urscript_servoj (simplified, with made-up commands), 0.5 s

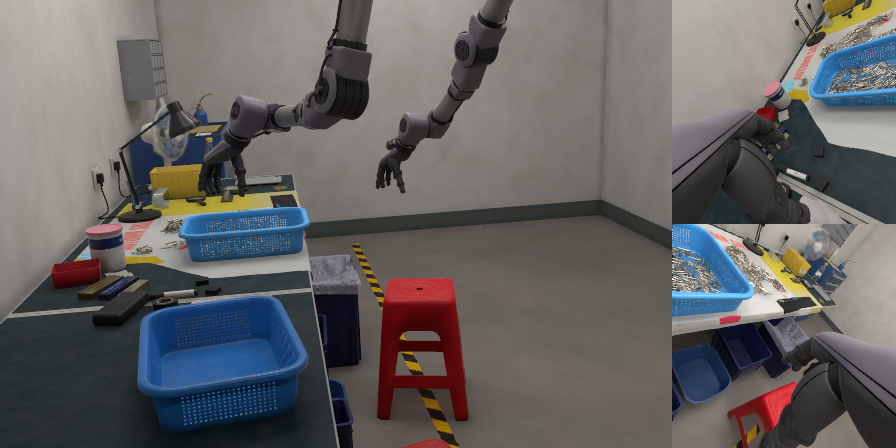R joints 34 4 15 -162 13 163, 589 -192 179, 0 0 -100, 100 0 0, 96, tips 15 -12 123, 26 105 124, 5 106 125, -16 106 122, -40 102 103. L joints -3 13 86 -4 -50 30, 460 400 279, 0 0 -100, -92 -40 0, 69, tips 15 -5 124, 24 -88 126, 5 -89 125, -15 -89 122, -37 -92 108. Torso joints 783. Base. Camera -1164 1050 611, 84 -49 -24, -52 -85 -6
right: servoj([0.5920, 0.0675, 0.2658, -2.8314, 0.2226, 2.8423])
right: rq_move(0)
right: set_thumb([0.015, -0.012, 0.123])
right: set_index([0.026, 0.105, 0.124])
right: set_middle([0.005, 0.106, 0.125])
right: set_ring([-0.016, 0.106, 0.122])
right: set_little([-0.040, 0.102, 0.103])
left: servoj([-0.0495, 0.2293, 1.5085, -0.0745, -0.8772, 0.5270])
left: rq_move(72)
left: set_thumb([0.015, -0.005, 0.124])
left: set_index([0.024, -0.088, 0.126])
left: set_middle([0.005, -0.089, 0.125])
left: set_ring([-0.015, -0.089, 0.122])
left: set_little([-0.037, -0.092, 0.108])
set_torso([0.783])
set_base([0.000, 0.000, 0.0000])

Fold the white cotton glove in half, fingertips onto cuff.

right: servoj([0.5927, 0.0672, 0.2643, -2.8323, 0.2213, 2.8430])
left: servoj([-0.1080, 0.3021, 1.5208, -0.2220, -0.9889, 0.9667])
left: rq_move(152)
left: set_thumb([0.015, -0.021, 0.125])
left: set_index([0.023, -0.074, 0.126])
left: set_middle([0.005, -0.074, 0.125])
left: set_ring([-0.013, -0.075, 0.122])
left: set_little([-0.034, -0.073, 0.110])
set_base([0.000, 0.000, 0.0003])
